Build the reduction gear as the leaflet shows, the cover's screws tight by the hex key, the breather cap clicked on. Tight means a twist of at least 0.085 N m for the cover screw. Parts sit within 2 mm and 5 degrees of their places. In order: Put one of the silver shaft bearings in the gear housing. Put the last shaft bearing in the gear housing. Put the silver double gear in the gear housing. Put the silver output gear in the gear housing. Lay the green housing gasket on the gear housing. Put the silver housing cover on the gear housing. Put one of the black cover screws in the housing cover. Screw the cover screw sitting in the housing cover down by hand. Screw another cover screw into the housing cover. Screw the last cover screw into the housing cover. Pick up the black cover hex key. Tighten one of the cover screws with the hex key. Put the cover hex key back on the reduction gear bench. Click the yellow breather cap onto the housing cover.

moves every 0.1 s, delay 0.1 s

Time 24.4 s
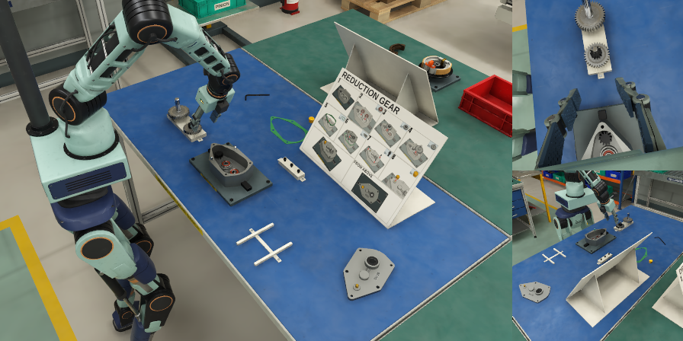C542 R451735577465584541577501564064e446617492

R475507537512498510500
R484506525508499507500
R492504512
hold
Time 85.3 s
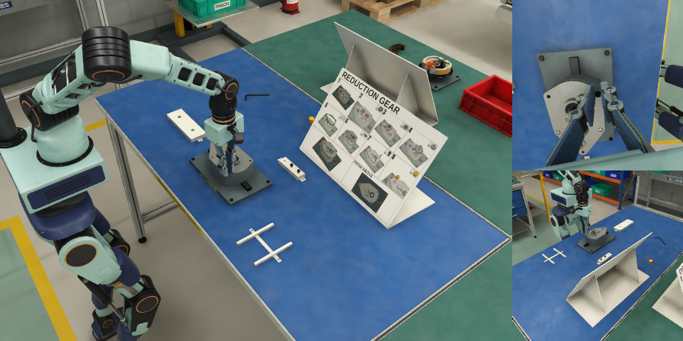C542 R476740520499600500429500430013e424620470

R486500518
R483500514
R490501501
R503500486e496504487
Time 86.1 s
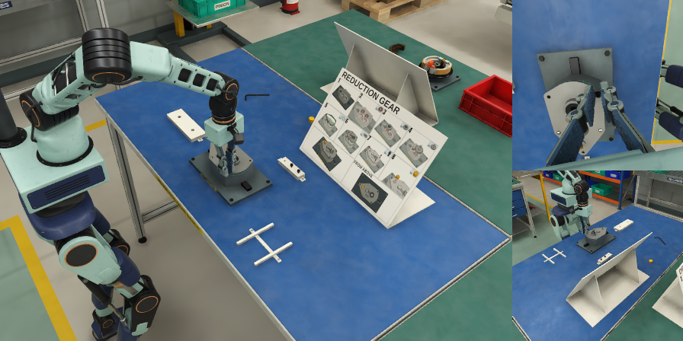C542 R476740520500600501429500430012e424620469

R486500519
R484500513
R488500501
R503500487
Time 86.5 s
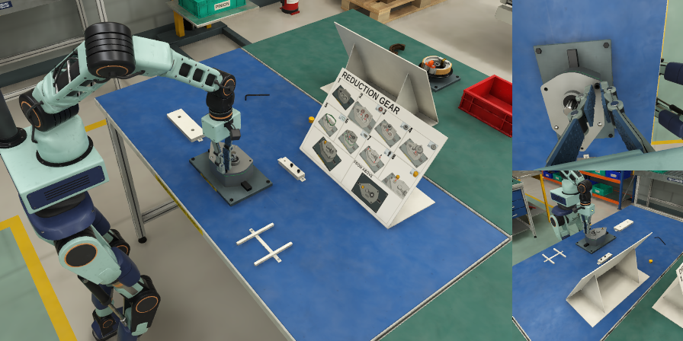C542 R471740524500600499429500429012e423617472

R514500481
R516501487
R510501499
R497500513e504501505
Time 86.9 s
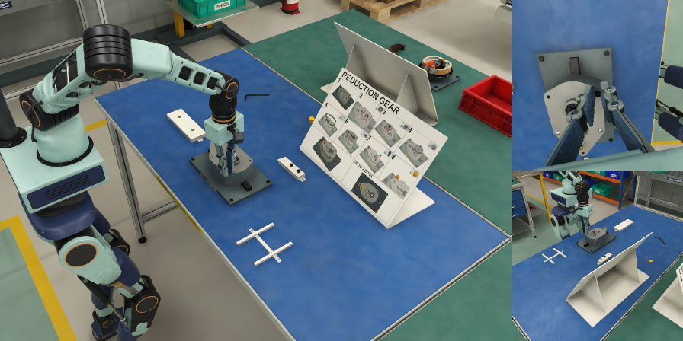C542 R476740520499600500429500429012e424620470

R486499519e500496507
R484499513
R489500500
R503500487
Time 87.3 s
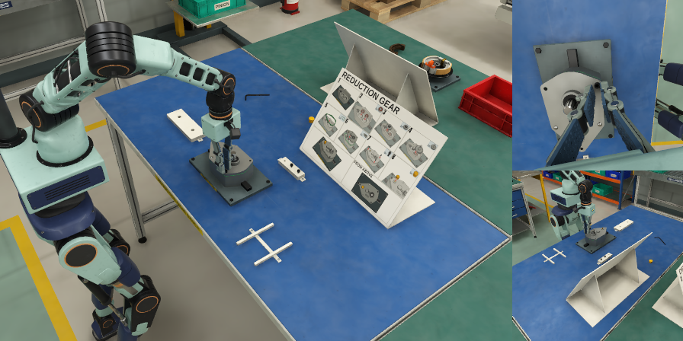C542 R471740524500600499429499429012e423618472

R514500482
R516501487
R510501499
R497500513
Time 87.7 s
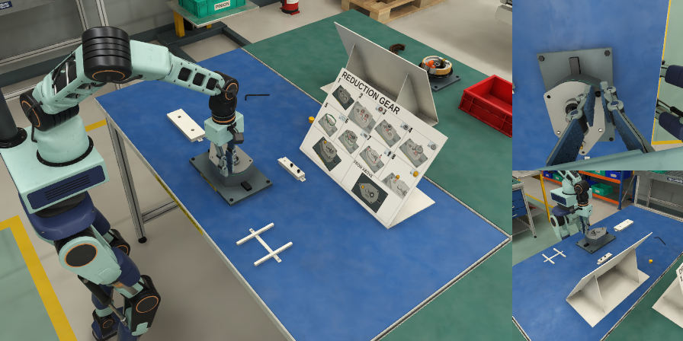C542 R476740520500600500429500430012e424620470

R486500519
R487499514
R494499504
R498500499
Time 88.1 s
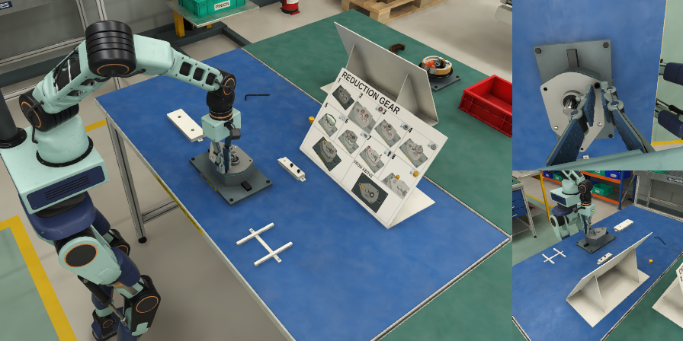C542 R472740524500600498429498430012e424618473

hold
R500500500
hold
R500499500
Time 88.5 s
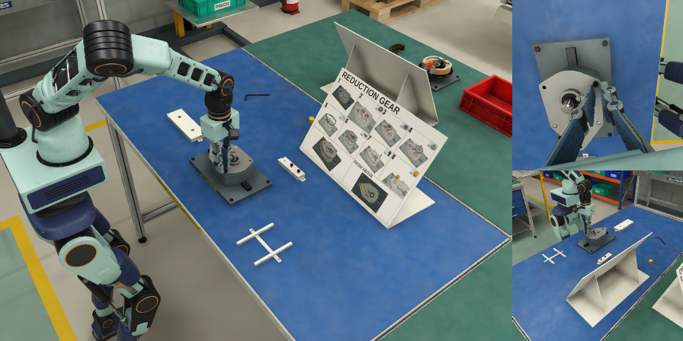C542 R471740524500600500429500430012e423618472

R500495500
R502490499500501500518
R511484496500502500500e497500496
R523481494500503500500
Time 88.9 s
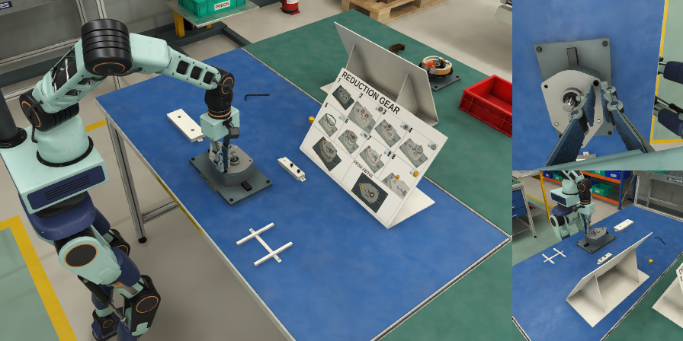C542 R473736523500600500428500431022e422617472

R540486494500506500500
R552494498500508500500
R558503506500509500500
R559510514500510500500e537535522
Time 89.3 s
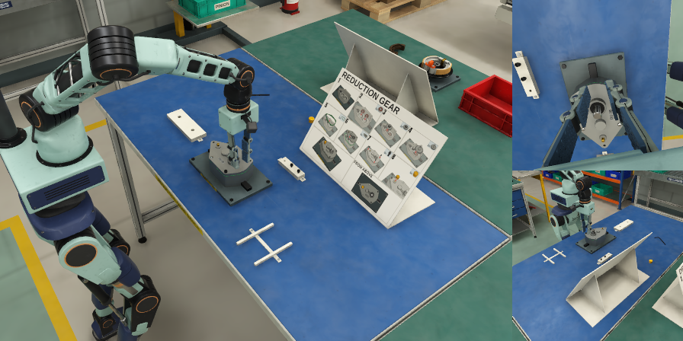C542 R491732522499600500422499437030e431625475

R557517522500510499500e538539528
R553522527500510498500e535538535
R544525532500509498500e531538539
R536526535499508498500e525537540
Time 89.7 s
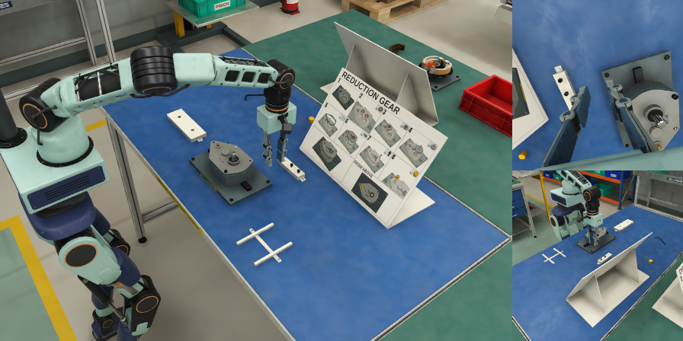C542 R515740531498600501413499450030e447643489

R524522529499505498500
R513515520500503498500
R505507509
hold
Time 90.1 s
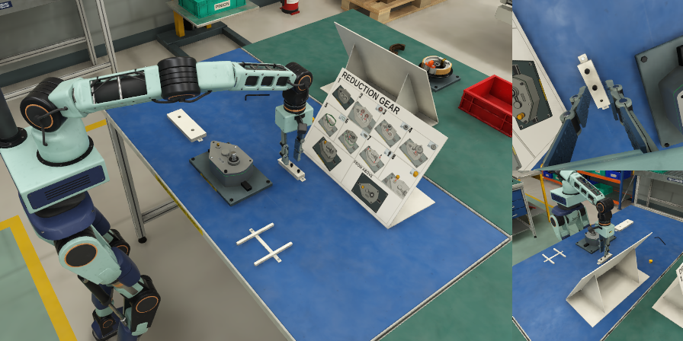C542 R523748542499600500410499456030e452652499

hold
R500500500
R500501500500500500489
R500504501
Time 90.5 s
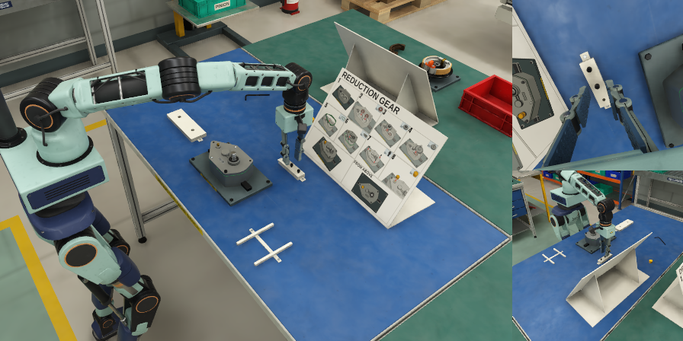C542 R524748542500600500410500456030e452652499

R500507501
R501510501500500499500
R501511500
R500509500
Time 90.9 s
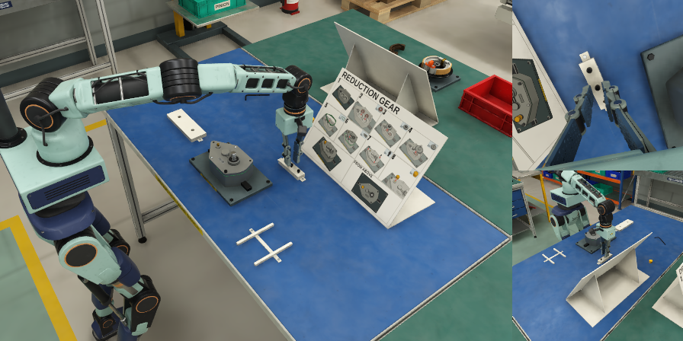C542 R524752543500600500410500456019e452653500

R500506500
hold
hold
R500500500500500500481
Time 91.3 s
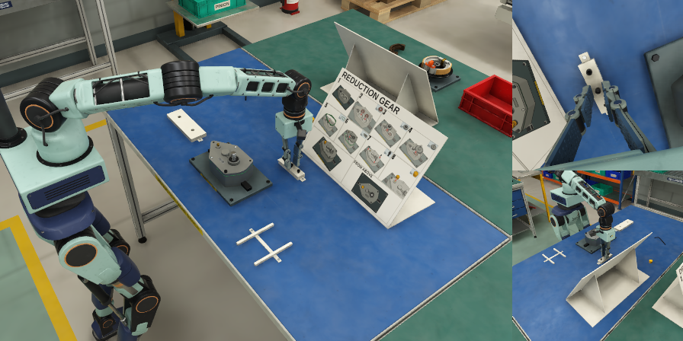C542 R524754543500600500410500456019e452654500

hold
hold
hold
hold
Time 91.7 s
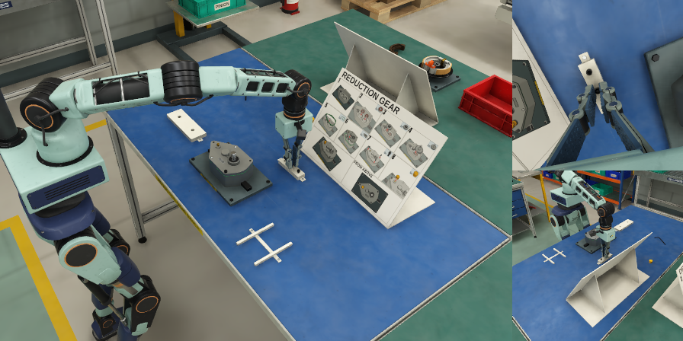C542 R524754543500600500410500456009e452654500

hold
hold
hold
R500497500
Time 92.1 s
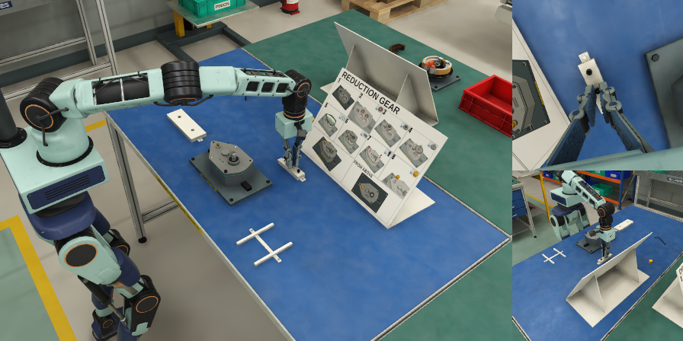C542 R524754543500600500410500456009e452654500

R499492500
R495482499
R490473497
R478465494
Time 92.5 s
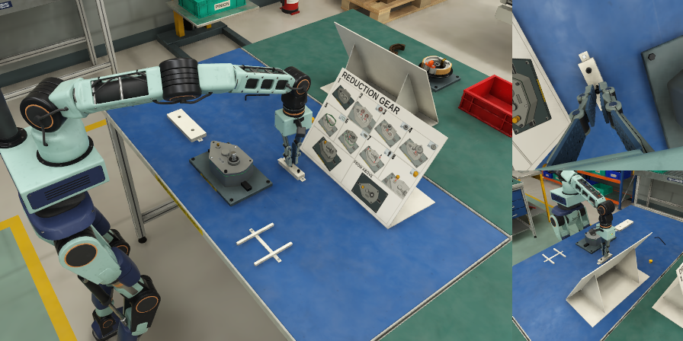C542 R522748542501600500410501456009e450648498

R466461491500501500500e479459475
R455467488500502501500
R449477486
R452491487500502502500
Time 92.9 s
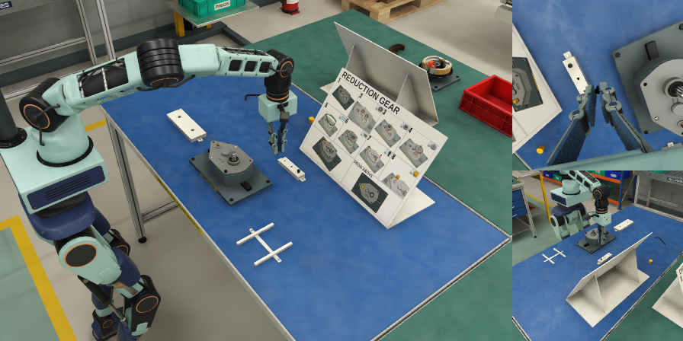C542 R504733538502600500409502458009e439629487

R460503489
R475509493
R488509497
hold
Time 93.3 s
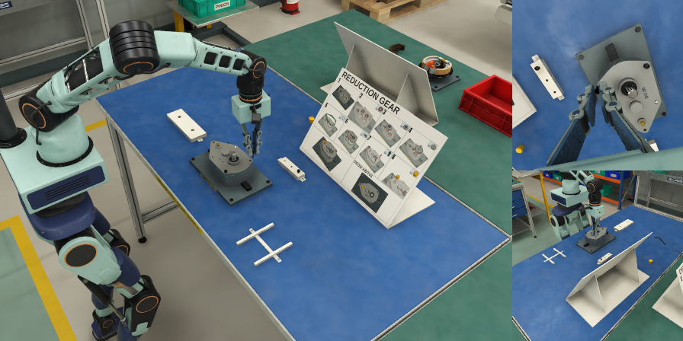C542 R492735534501600500409501459009e433623483

R499502500
hold
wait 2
R500501500
R500502500
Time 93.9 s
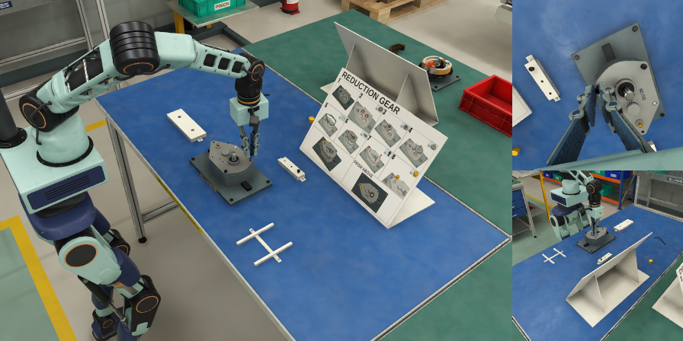C542 R492736534500600500409500459009e433623483

R499503501
R499504501
R500505501
R500505500
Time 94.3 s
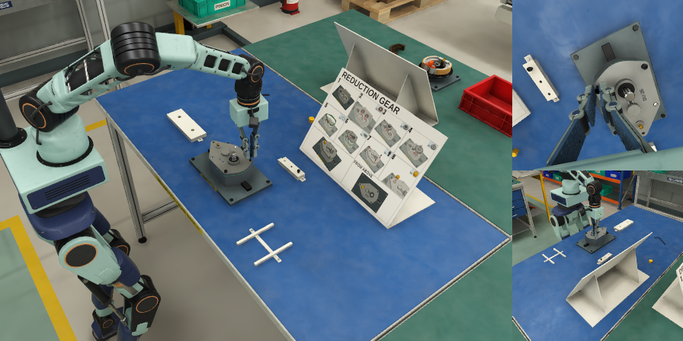C542 R491737535500600500409500459009e434624483

R500505500
R500505500
R500505500e502504497
R500505500
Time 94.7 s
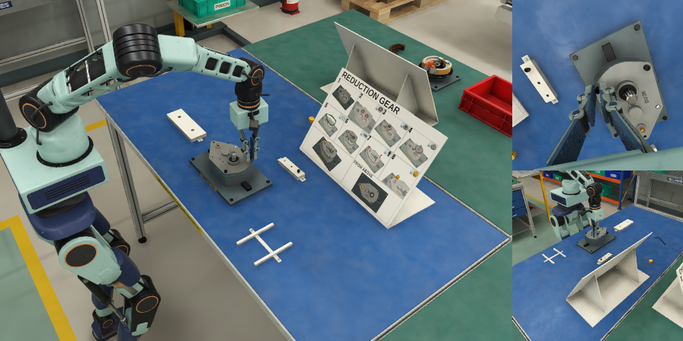C542 R491739535500600500409500459009e435625483

R500503501
R500500500
hold
hold
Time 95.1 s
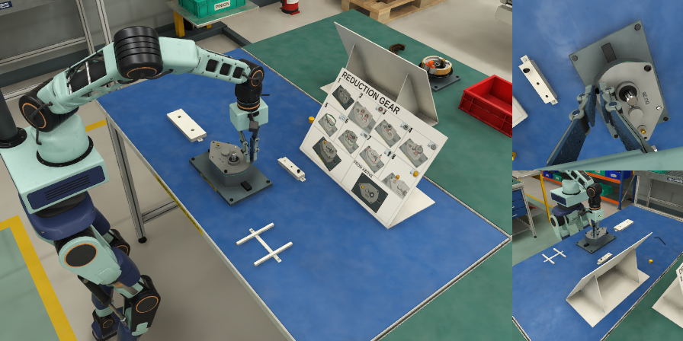C542 R491740535500600500409500459009e435626482

hold
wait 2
R500500501500500500510
R500500501500500500503
hold
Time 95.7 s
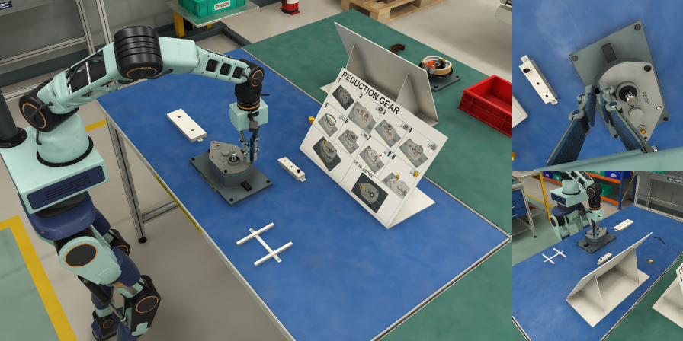C542 R491740535501600500409500459014e435625483

hold
hold
hold
hold
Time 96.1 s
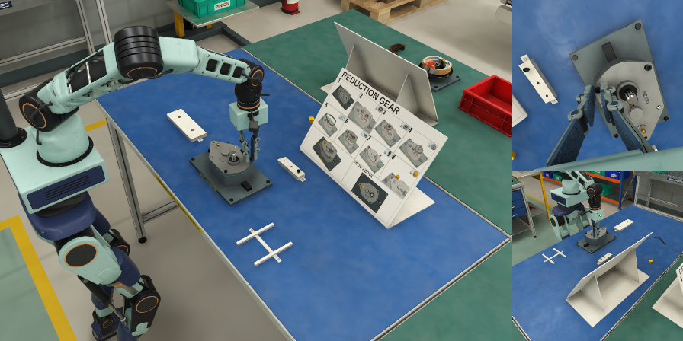C542 R491740535500600500409500459012e435626483

hold
R496501503
R493503505
R498502495500500501500
R504501484
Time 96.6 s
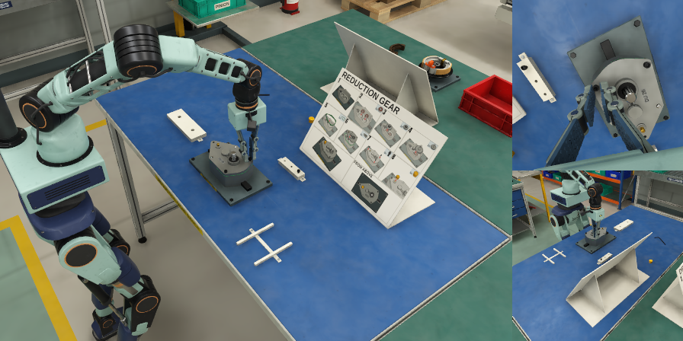C542 R490740536501600500409501459013e435625483

R509501486
R509501496
R501500513
R494500523
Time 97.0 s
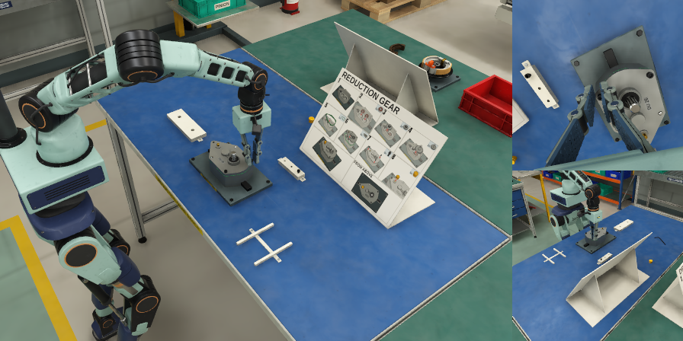C542 R492741533499600500409499459013e436627483

R490500518
R491499504
R499499487
R507500478e497503486
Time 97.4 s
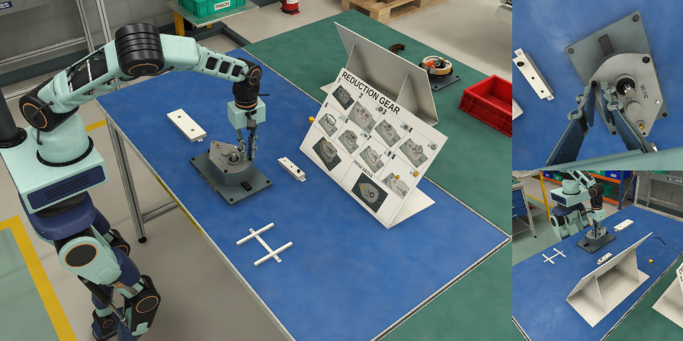C542 R490740537500600501409500458013e435625484

R512500480
R510500494
R502500513
R493500523
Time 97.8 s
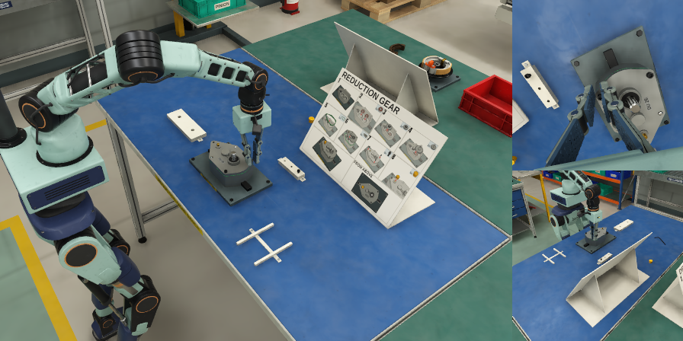C542 R492741534499600500409499459013e436627482

R490500519
R491499505
R499499487
R507500478
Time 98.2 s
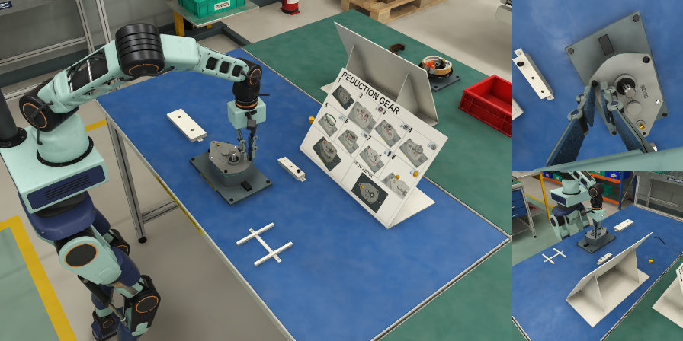C542 R490741536500600501409500458013e435625484

R512500480499501500500
R510500495
R501500514e505504506
R493500523
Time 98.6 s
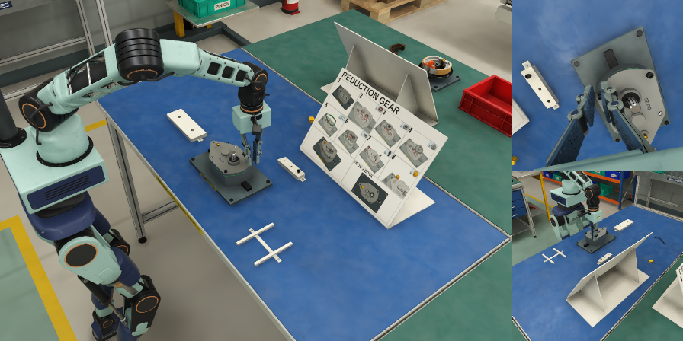C542 R493740533499600499409499459013e436627483

R489500519
R491500505
R499500487
R508500477
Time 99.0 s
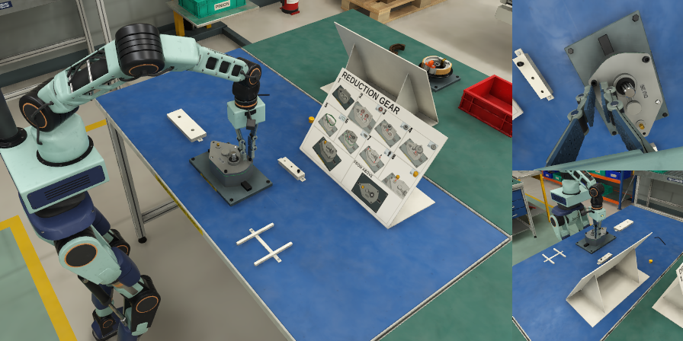C542 R490740537500600501409501458013e435625484

R512500479
R509500496
R501500514
R493500523
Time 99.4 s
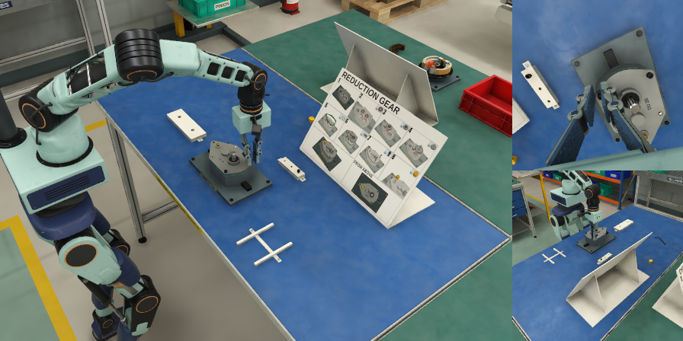C542 R493740533499600500409499459013e436626483

R489501519
R491501504
R499501487e496500489
R508500477
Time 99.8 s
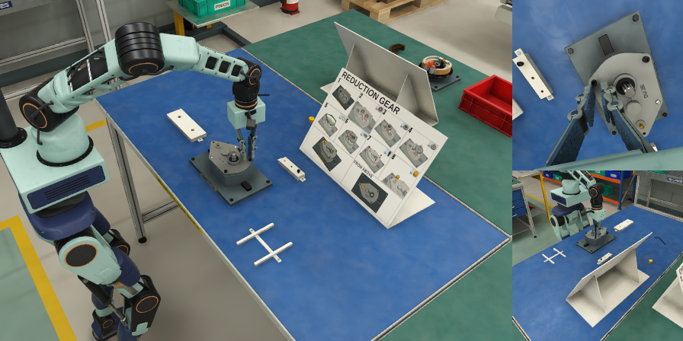C542 R489741538500600501409501458013e435625483

R512500479
R510500495
R502501514
R493500523
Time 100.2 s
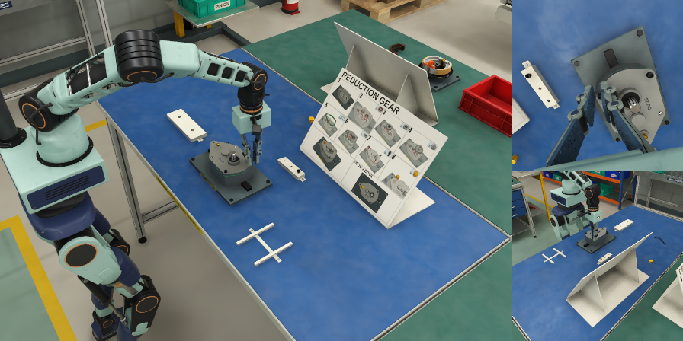C542 R493740533499600500409499459013e436627483

R489501519
R490501506
R499500487
R508500477
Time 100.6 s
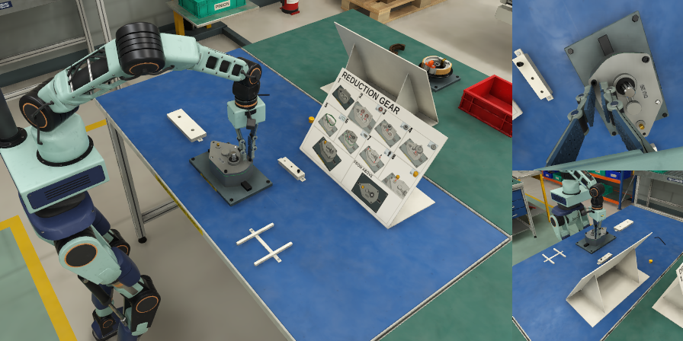C542 R489741537500600501409500458013e435625484

R512500479
R510501495
R502500514e505505505
R493500523
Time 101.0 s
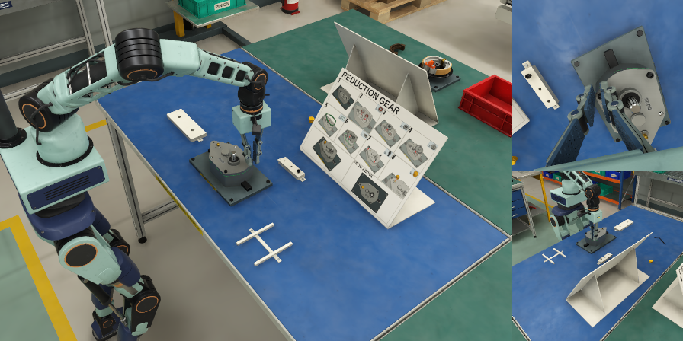C542 R492741535499600500409499459013e436627482

R489500519
R491500504
R498500488
R508500478
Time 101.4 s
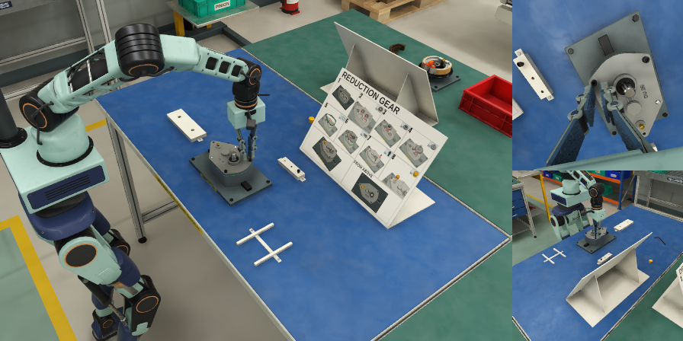C542 R490740537500600501409501459013e435625483

R512501481
R510500495
R501500513
R494500523
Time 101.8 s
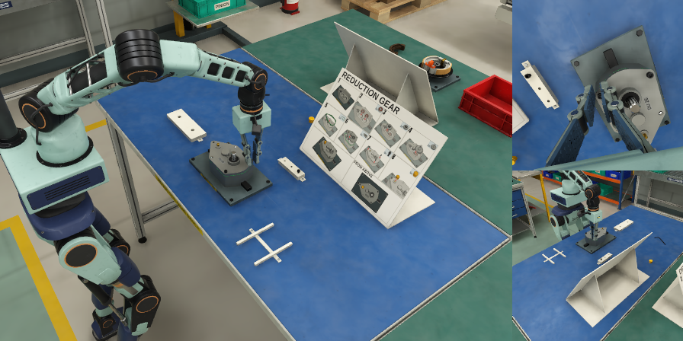C542 R492741533499600500409499459013e436627483

R493500519
R496499508
R498499501
hold
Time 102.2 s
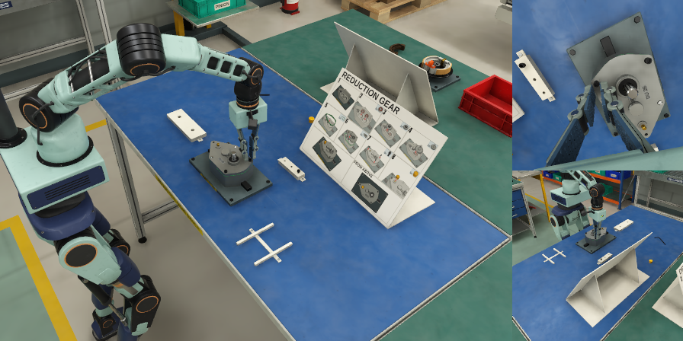C542 R490740537500600500409500459012e436625485

hold
hold
R500496500
R502492500500500500518
R509486500e500501498
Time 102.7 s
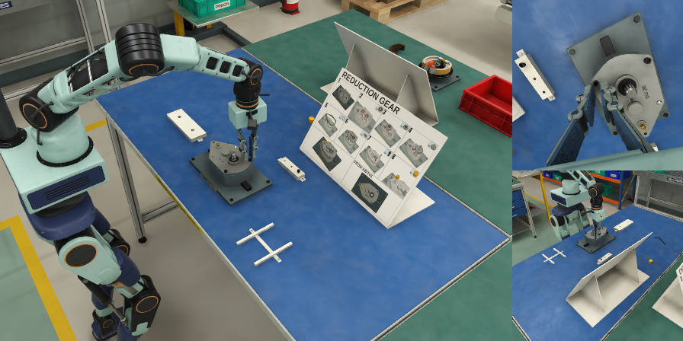C542 R490739538500600500409500459012e435625485

R519483499
R534488498500499500500
R545496498
R550509499500498500500
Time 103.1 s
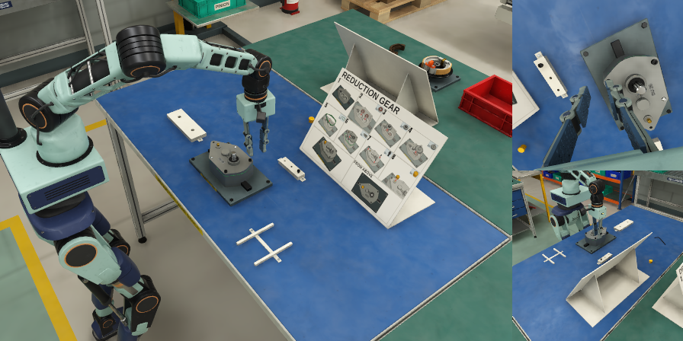C542 R501734537500600500409500458030e440630487

R552519499
R547527498500499499500
R540529498500499499500
R529524499
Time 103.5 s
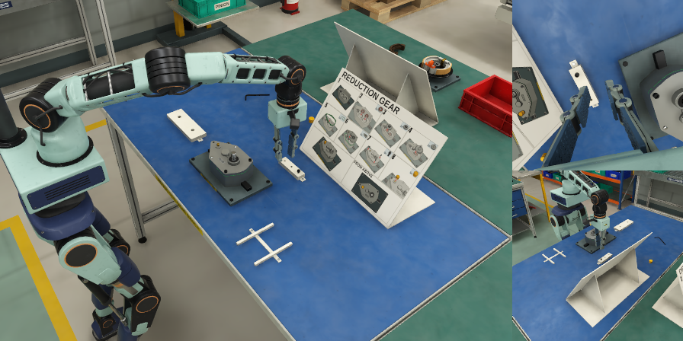C542 R524744536498600501410499456030e450649496

R518516500
R508508500
hold
hold
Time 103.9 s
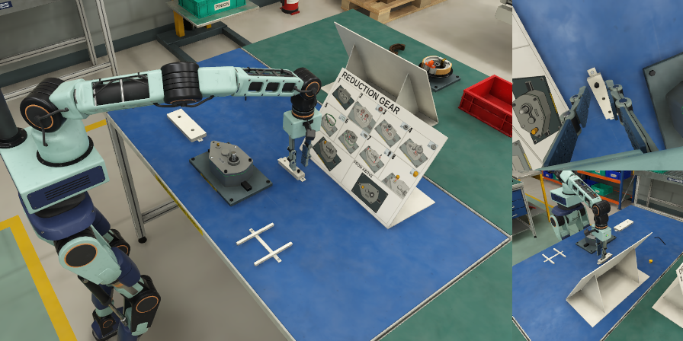C542 R528748536499600501410499456030e452655499

hold
R501503500500499499489
R501507500
R501510500
